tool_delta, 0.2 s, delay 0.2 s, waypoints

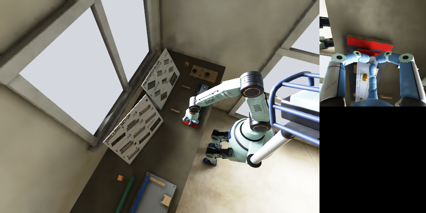R 204 1183 516, 2 100 0, -72 1 69, 18, tips 0 -17 132, 14 8 132, -15 8 132. Base. Camera 1238, -3 88 47, 100 3 0

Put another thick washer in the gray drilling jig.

R493496488500501500485t500501499i496498497m503499498 B500500500
